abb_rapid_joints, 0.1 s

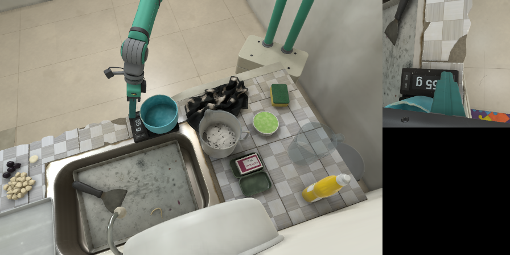R joints 84 82 -99 99 69 -60 -107, 635 -368 44, 41 -6 -91, -74 -61 -29, 0. Camera 915 91 856, -37 -24 -90, -47 88 -5
MoveAbsJ [83.7,81.8,-99.2,98.9,68.9,-60.4,-106.9], vmax, fine, tool0;
g_MoveTo 0.0;

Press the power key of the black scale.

MoveAbsJ [83.8,81.8,-99.1,99.0,69.0,-60.5,-106.9], vmax, fine, tool0;
